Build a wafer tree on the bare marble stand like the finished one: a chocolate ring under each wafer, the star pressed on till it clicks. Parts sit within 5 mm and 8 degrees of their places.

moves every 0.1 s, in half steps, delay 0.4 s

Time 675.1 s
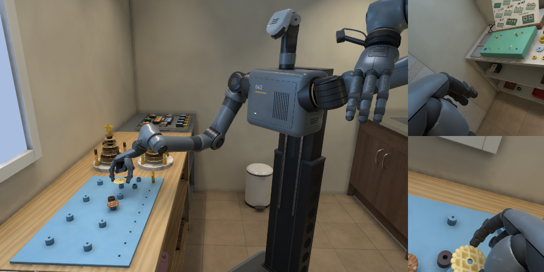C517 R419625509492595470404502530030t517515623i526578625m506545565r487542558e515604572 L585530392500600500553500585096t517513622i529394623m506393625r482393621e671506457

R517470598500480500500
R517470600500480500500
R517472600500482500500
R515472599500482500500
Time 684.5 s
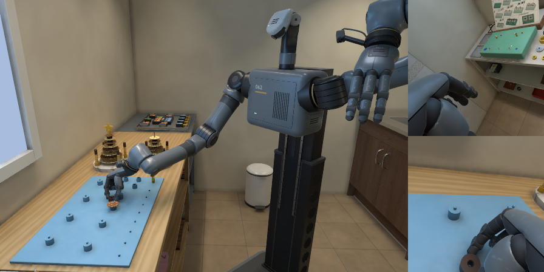C517 R410643496484594471421505562015t517523623i525562624m506545566r487542559e505597555 L585530392500600500553500585096t517513622i529394623m506393625r482393621e671506457

R516454565500494500500
R519452584500484500500t500505499i499495499
R520454592500478500500t500506499i499494499
R520456594500474500500t500507499i499493498m500500499r500501499e524512591
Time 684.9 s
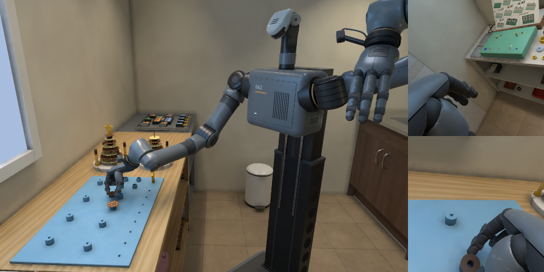C517 R411638498484594471421505562014t517523623i525562624m506545567r487541560e506597556 L585530392500600500553500585096t517513622i529394623m506393625r482393621e671506457

R522458594502470500500t501508499i499492498m500500498r500501498
R522458592502470500500t502509498i499491497m500500497
R520460592500468500500t502510498r500501498
R520460594500466498500i499491497
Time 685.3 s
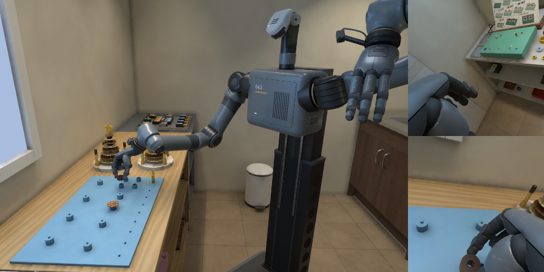C517 R416627520488594469413505549014t516523623i525562625m506545567r487541560e512603577 L585530393500600500553500585096t517513622i529394623m506393625r482393621e671506457

R522458594500468498500
R522458592500468500500
R522460592502466500500
R522460592502466500500
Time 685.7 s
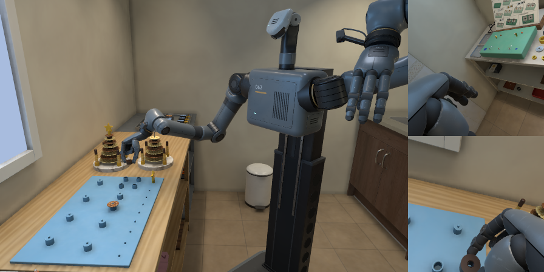C517 R420618540496594467404505526013t516523623i525562625m506545564r486543557e518602596 L585530392500600500553500585096t517513622i529394623m506393625r482393621e671506457

R520458592500468500500
R520460592500468500500
R522462592500470498500
R522462594500472498500
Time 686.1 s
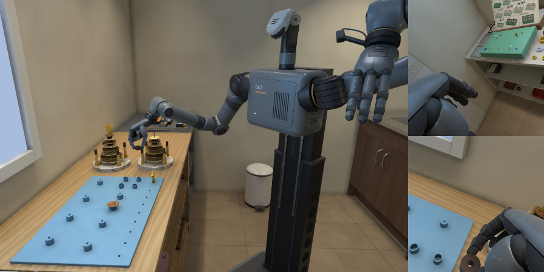C517 R425608561504595468400505501013t516523623i525561625m506545564r486543557e524596611 L585530393500600500553500585096t517513622i529394623m506393625r482393621e671506457

R522466592500476500500
R522472592500482500500
R520484580500488498500
R513504557
